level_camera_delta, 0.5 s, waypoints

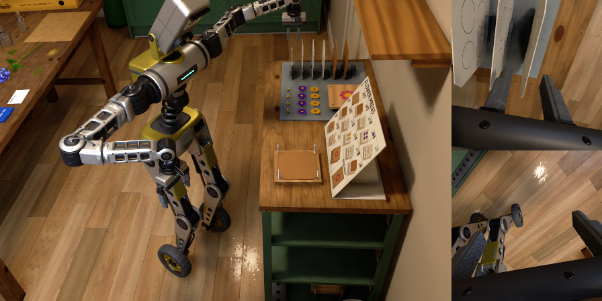R -261 1128 1051, 0 100 0, -59 0 -81, 110. L 252 1051 1978, 0 100 0, -99 0 12, 35. Base. Camera 1253, -5 67 74, 100 8 0

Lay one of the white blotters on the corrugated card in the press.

R500500500 L495536481500500500485 B500500500
